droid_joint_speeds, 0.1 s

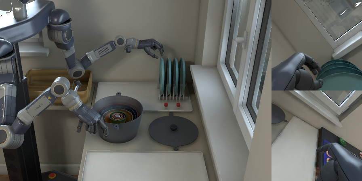R joints 45 49 -54 110 37 -95 20, 503 -197 256, 0 0 -100, 98 17 0, 96, tips 15 -13 123, 24 106 124, 6 106 125, -10 40 66, -21 39 60. L joints 92 28 -45 97 42 -39 -18, 474 591 264, 59 30 -75, -67 -35 -66, 18, tips 15 -30 124, 23 -63 126, 6 -63 125, -10 -40 66, -22 -39 59. Torso joints 650. Base. Camera 1192 -1251 1206, -36 78 -51, 90 43 1

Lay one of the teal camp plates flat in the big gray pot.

[0.00, 0.00, 0.00, 0.00, 0.00, 0.00, 0.00, 0.00, 0.000, 0.000, 0.000, 0.000, 0.000, 0.000, 0.000, 0.000, 0.000, 0.000, 0.000, 0.000, 0.000, 0.000, 0.000, -0.02, -0.01, 0.00, 0.02, -0.04, 0.00, 0.03, 0.81, 0.000, 0.000, 0.000, 0.000, 0.000, 0.000, 0.000, 0.000, 0.000, 0.000, 0.000, 0.000, 0.000, 0.000, 0.000, 0.000, 0.000, 0.000, 0.00]
